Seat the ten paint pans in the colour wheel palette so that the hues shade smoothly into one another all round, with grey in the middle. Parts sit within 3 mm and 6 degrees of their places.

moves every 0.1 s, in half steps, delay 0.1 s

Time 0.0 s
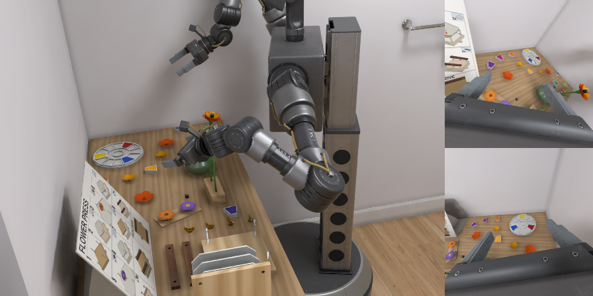C528 R448657706415547478470490595110e517565748 L457680580434544561557476579110e553678517

hold
R500494500 L500494500
R500480500e502482501 L500480500e500482500
R500462500e502464501 L500462500e500464500
R502452501e500452500 L502452501e500452500
R502454501e500454500 L502454501e500454500
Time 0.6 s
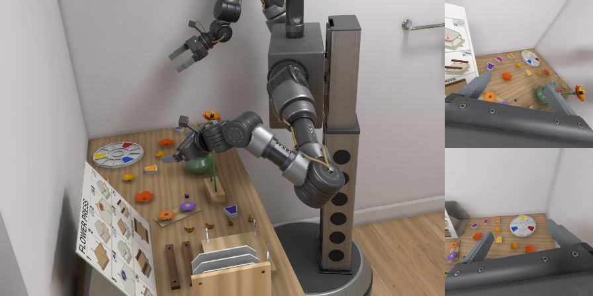C528 R448652706415547478470490595110e517562748 L457675579434544561557476579110e553674516

R500462500e494458498 L500462500e502458501
R500478500e493474496 L500478500e502474501
Re495490496
hold
hold
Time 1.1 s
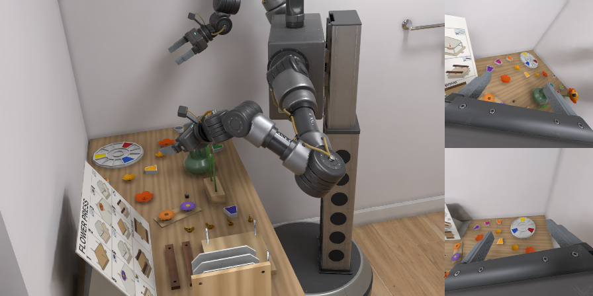C528 R448646706415547478470490595110e516554748 L457669580434544561556476579110e554667517

hold
hold
B498500500
B490500500
B477500500
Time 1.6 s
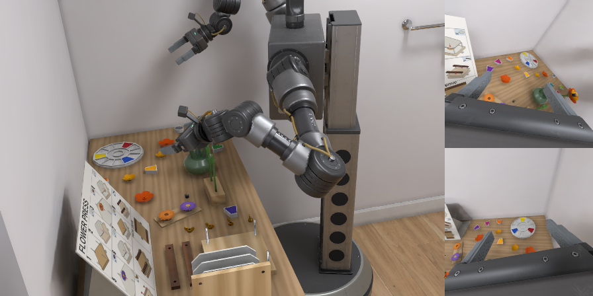C528 R448646706415547478470490595110e517554748 L457669579434544561557476579110e554667517

B464500499
B453500499
R508494499 B445500499
L503498500 B439500499
B437500499
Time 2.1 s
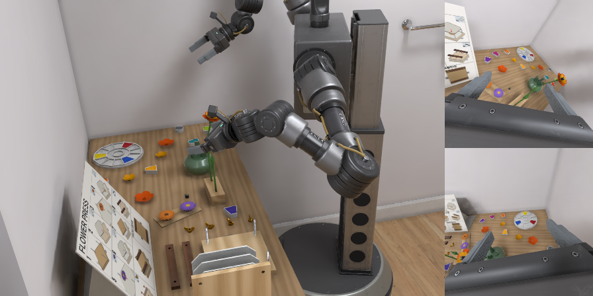C528 R472646703415547478470490595110e537554745 L480669577434544561557476579110e573667514

B439500499
B442500499
B449500499
B459500499
B471500500
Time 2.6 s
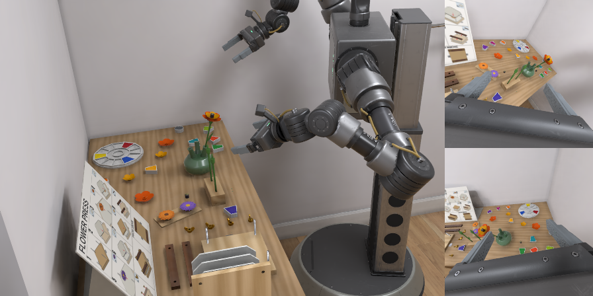C528 R503645699414547479471490595110e569554741 L511668573434544561557476578110e604667509

B483500500
B495500503
B500500511
B501500523
R500500497 L501500498 B500500536
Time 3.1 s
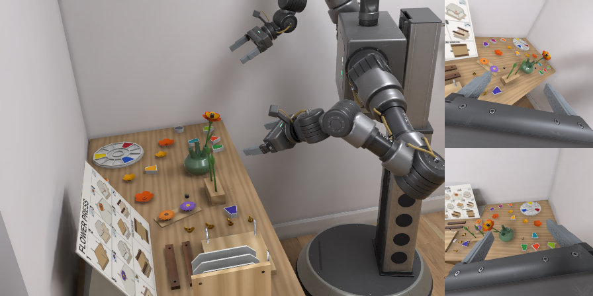C528 R507646697415547478470490595110e576554739 L517669571434544561556476579110e614667508

L505498497 B500500547
B500500557
L501500498 B500500565
R498500499 B500500570
L501500498 B500500576
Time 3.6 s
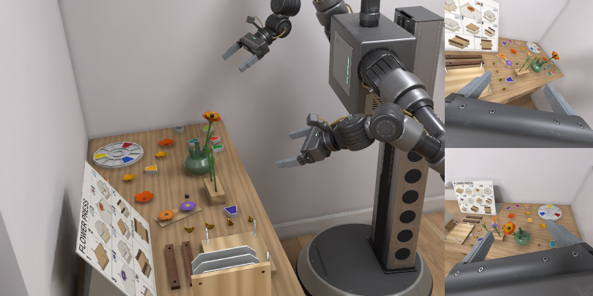C528 R502646670421547460451490586110e562554728 L538669549423544546538476589110e642667508

B500500578
B500500579
R500500500 B500500576
B500500572
B500500566
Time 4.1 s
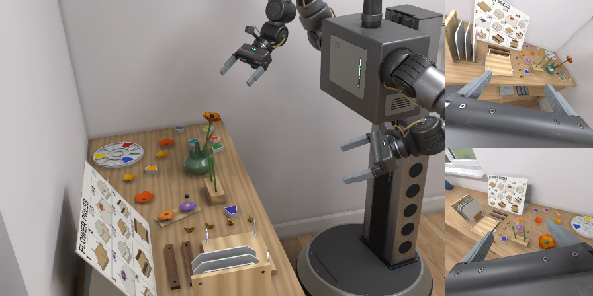C528 R505646633436547440428490569110e546554705 L574669527413544522512476596110e685667518

B500500559
B500500550
R500500503 L499500502 B500500539
B500500528
R497500503 L496498502 B500500516
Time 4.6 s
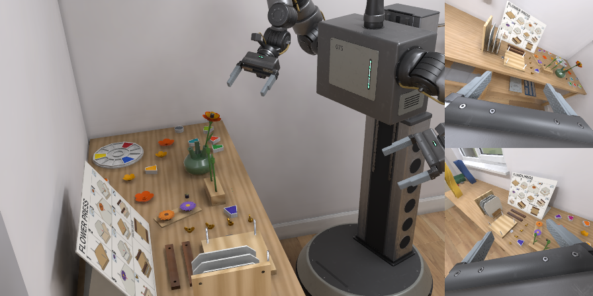C528 R512646610448547429416490554110e539554687 L600669519410544505493476597110e713667532

R496500505 L495498503 B503500506
R497500503 B513500505
B526500510
B540500516
B551501520
